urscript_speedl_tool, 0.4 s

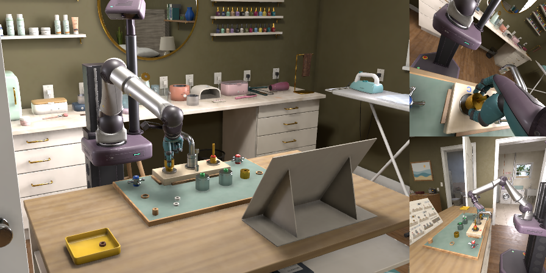R -136 583 1636, 1 100 -1, -9 1 100, 35, tips 16 21 124, 25 71 125, 5 71 125, -10 43 55, -22 42 50. Base. Camera 674, 0 28 96, 100 -1 0

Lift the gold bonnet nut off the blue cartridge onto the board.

speedl(in_tool([0.000, 0.001, 0.000, 0.01, -0.01, 1.71]), a=5)
rq_move(129)
set_thumb([-0.001, -0.012, 0.000])
set_index([-0.002, 0.011, 0.000])
set_middle([0.003, 0.011, 0.000])
set_ring([0.001, -0.009, 0.020])
set_little([-0.002, -0.002, 0.012])
set_base([0.000, 0.000, 0.000])
